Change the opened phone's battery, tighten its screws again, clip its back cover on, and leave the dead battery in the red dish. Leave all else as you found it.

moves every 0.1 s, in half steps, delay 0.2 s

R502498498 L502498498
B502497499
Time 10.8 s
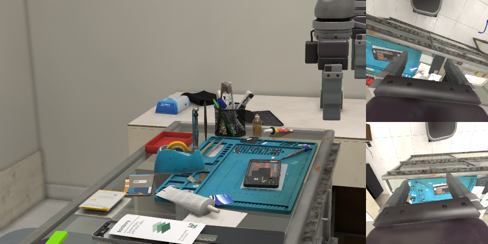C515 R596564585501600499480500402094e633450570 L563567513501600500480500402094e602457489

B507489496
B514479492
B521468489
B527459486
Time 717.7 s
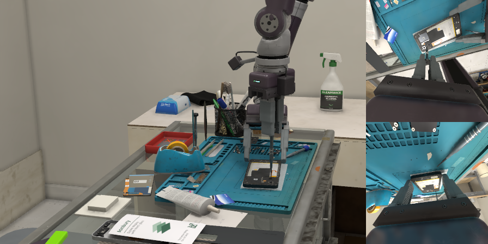C515 R544614588488580441598500480074e582506622 L544589559500600500585500552014e568467550

L502502500500616500500
L502502500500616500500
L502502500500616500500
L502502500500616500500
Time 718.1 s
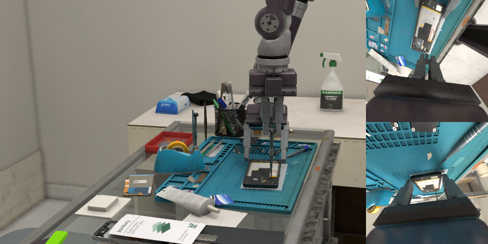C515 R544614588488580441598500480074e582506622 L544589559500600500596500471014e568467550

L502502500500616500500
L502502500500616500500
L502502500500616500500
L502502500500616502500
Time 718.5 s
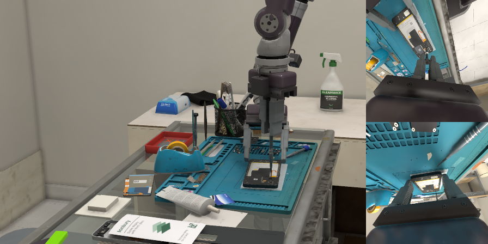C515 R544614588488580441598500480074e582506622 L544589559500600500543500410014e568467550

L502502500500616502500
L502502500498616500500
L502502500498618500500
L504502500500616500500
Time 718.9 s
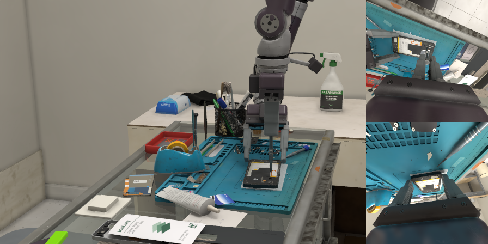C515 R544614588488580441598500480074e582506622 L544589559500600500463500407014e568467550

L504502500500616500500
L502502500500618500500
L502502500500616500500
L504502500500616502500
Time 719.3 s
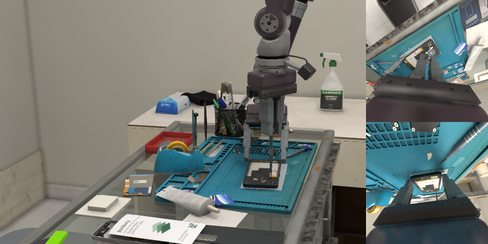C515 R544614588488580441598500480074e582506622 L544589559500600500406500466014e568467550

L504502500500616502500
L504502500498616500500
L502502500498616500500
L502502500500616500500
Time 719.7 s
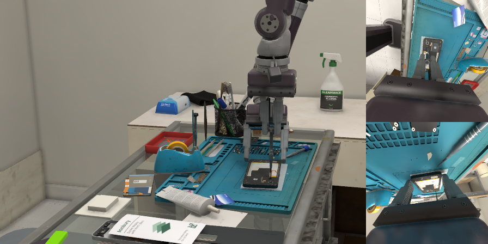C515 R544614587488580441598500480074e582506622 L544589559500600500417500556014e568467550

L504500500500608500500
L504496500500570500500
L504492500500520500500
L502492500500460500500
